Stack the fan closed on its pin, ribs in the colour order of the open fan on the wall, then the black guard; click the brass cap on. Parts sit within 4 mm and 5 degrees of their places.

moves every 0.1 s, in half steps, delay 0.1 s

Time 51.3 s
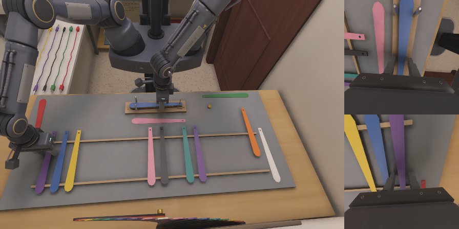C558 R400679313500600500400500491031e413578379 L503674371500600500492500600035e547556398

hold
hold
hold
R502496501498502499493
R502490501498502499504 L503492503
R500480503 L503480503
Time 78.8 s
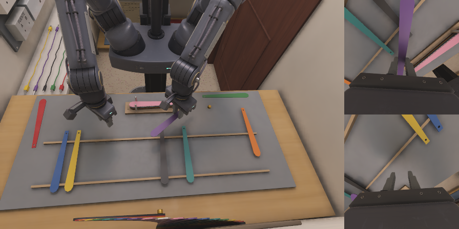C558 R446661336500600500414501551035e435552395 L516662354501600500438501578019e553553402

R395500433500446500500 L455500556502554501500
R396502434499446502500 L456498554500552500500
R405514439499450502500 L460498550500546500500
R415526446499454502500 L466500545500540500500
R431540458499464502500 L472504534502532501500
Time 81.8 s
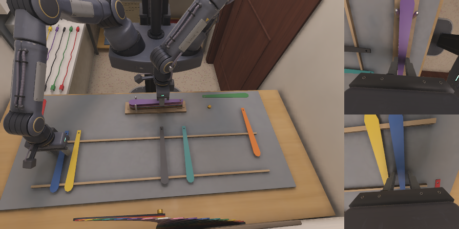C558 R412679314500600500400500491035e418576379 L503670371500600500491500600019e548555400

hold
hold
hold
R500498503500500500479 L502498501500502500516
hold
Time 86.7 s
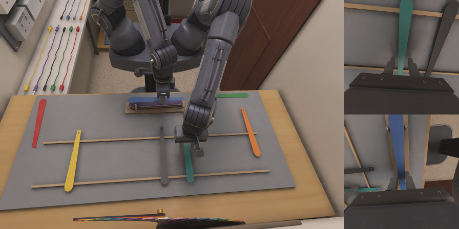C558 R503666371500600500492500600019e475547413 L529677324500600500400500492035e547572385

R499516502498500499500 L500508503
R499522502
R500520503
R500514503
hold
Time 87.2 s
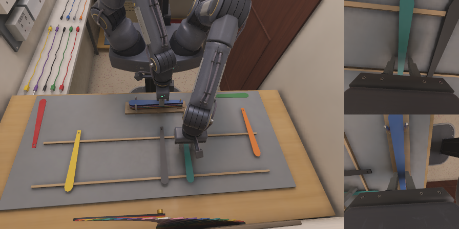C558 R503670371500600500492500600019e477549411 L529678324500600500400500492035e547573384

hold
hold
R499500502500500500516 L499500502500498500479
hold
hold
hold
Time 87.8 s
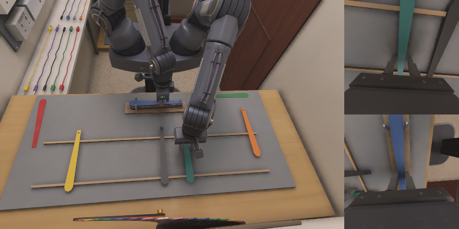C558 R503671371500600500492500600020e477550411 L529679324500600500400500491021e547573384

hold
hold
R499494502 L499494502500502500493
R499486502 L499486502500502500504
R499476502 L499470504
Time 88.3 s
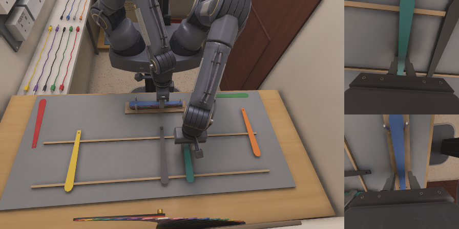C558 R503670371500600500492500600035e476549411 L529677324500600500400500492019e547572384

R497464500 L498454506498502499500
R489460494500494500500 L494444511498510499500
R474466484500486500500 L488440521500518500500
R457478470500476500500 L482448532502528501500
R439490458500466500500 L477464541500538500500
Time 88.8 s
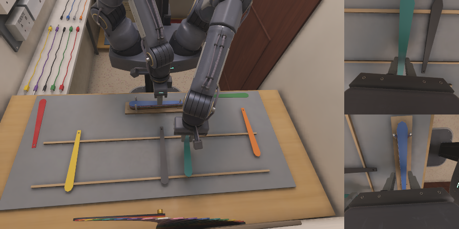C558 R497661367500600500482500598035e469545412 L526664328500600500400500506019e549564391

R423498448500456500500 L473482550500546500500
R408498439500448500500 L468492556500552500500
R403498435500446500500 L468498556501552498500
R402500431500444500500 L466498558501554498500
R405500433500444500500 L466498558500554500500
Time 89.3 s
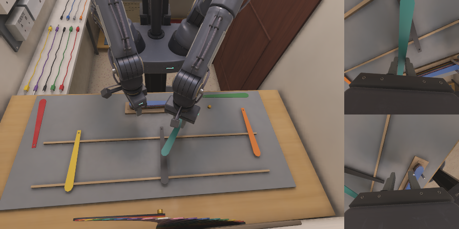C558 R470661348501600501435500576035e451548401 L517662344500600500417501556019e550557398

R403498432499444502500 L469498557500554500500
R402498434499444502500 L468500559500554500500
R402500431500442500500 L468498559500554500500
R402502431500442500500 L469498560500554500500
R405502433497444500500 L470500556502554501500
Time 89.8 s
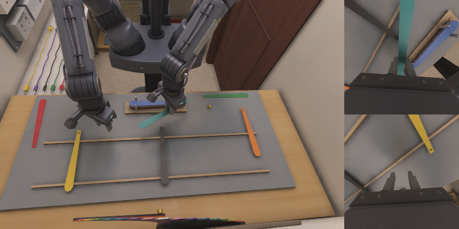C558 R446662331500600501407500536035e434555392 L510661358500600499451501587019e551553403

R409510437497446500500 L472500554503550500500
R417522443500452500500 L474498548500544500500
R434534454500460500500 L479500539500536500500
R452542467499470502500 L486504530500526500500
R471540479499482502500 L491508521500518500500
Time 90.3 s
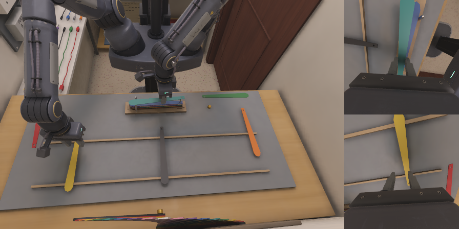C558 R425669316500600501400500496035e423568382 L503662370500600500488500599019e551551404

R488528490497492500500 L497508510500508500500
R496514499 L501506506
R500504503500498500500
L502500501
hold
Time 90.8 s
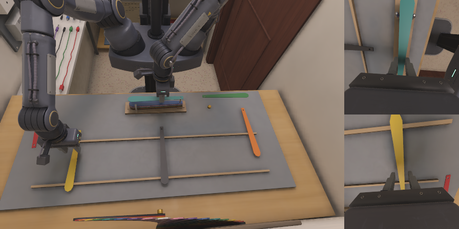C558 R423673315500600500400500491035e422571380 L502664371500600500491500600019e550552404

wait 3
R503496503 L503500503
hold
R503498503
L502498501
hold
hold
L502500501
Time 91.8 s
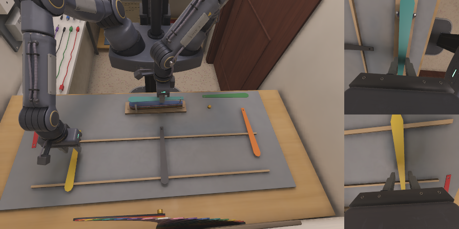C558 R423673315500600500400500491035e422571381 L503664371500600500491500600019e550552404

L502504501
L502506501
L502506501
L500508503
L500510503
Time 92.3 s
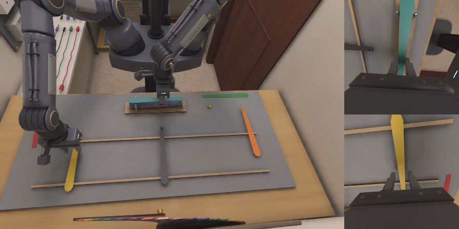C558 R423673315500600500400500491035e422571381 L503666371500600500491500600019e550553403

L500516503
L502522501
L502518501
L500512503
L500506503
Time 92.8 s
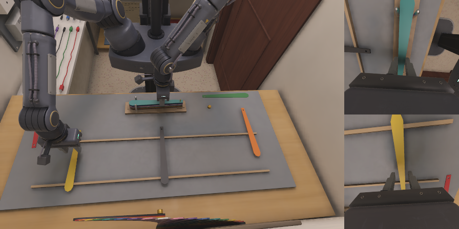C558 R423673315500600500400500491035e422571381 L503670371500600500491500600019e548554400

hold
hold
hold
L502498501500500500516
hold
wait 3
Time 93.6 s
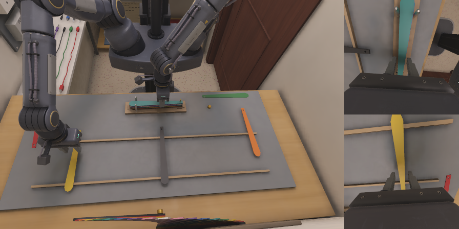C558 R423673315500600500400500491035e422571381 L503670371500600500491500600035e548555400

hold
L502494501
L502486501
L502474504
L502462504500498500500
L509462505500492500500
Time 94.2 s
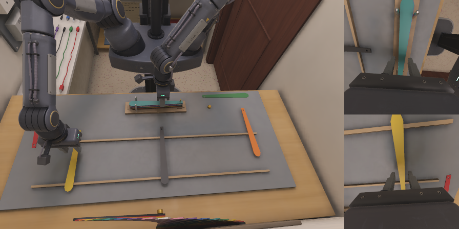C558 R423673315500600500400500491035e422571381 L503665371500600500491500600035e550552403

L516472505500480500500
L528482510500466500500
L538494513500454500500
L547498515500442500500
L553498517499434502500
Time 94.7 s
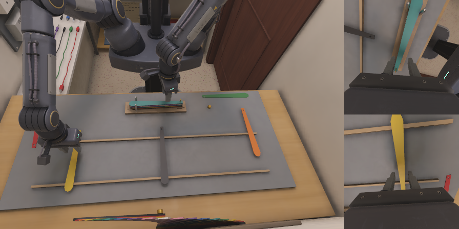C558 R423673315500600500400500491035e422571381 L511661373500600500456500590035e554548410

L556498520499430502500
L559500519500430500500
L557500518500430500500
L556500517500430500500
L555498518500430500500
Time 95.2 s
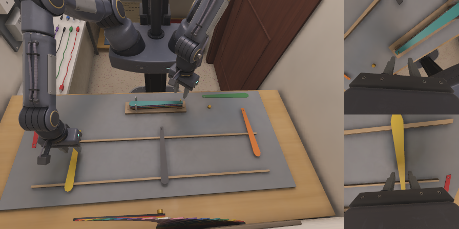C558 R423673315500600500400500491035e422571381 L525661377500600499412500548035e558543419

L556498517500430500500
L557500518500430500500
L556500520501430498500
L555498518500430500500
L556498517500430500500
